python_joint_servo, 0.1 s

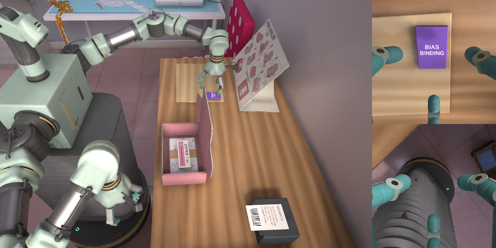R joints 96 73 -72 135 -120 134 -10, 314 -331 917, -1 0 -100, -91 -42 0, 64, tips 0 -40 147, 34 20 147, -35 20 146. L joints 107 30 -117 60 -98 99 -66, 626 281 868, 0 0 -100, 49 -87 0, 84, tips 0 50 147, 43 -25 147, -44 -25 147. Torso joints 222. Base. Camera 502 -603 1586, 0 66 -75, 100 2 1
right.servo_j([1.680, 1.276, -1.250, 2.355, -2.101, 2.335, -0.172])
right.gripper.move(0.064)
right.move_thumb(0.000, -0.040, 0.147)
right.move_index(0.034, 0.020, 0.147)
right.move_middle(-0.035, 0.020, 0.146)
left.servo_j([1.874, 0.520, -2.043, 1.051, -1.712, 1.720, -1.147])
left.gripper.move(0.084)
left.move_thumb(0.000, 0.050, 0.147)
left.move_index(0.043, -0.025, 0.147)
left.move_middle(-0.044, -0.025, 0.147)
torso.move(0.222)
base.move(0.000, 0.000, 0.000)

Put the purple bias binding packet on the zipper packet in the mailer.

right.servo_j([1.680, 1.275, -1.251, 2.353, -2.102, 2.335, -0.172])
right.move_index(0.035, 0.020, 0.147)
left.servo_j([1.863, 0.524, -2.040, 1.055, -1.714, 1.706, -1.139])
left.move_index(0.044, -0.025, 0.147)
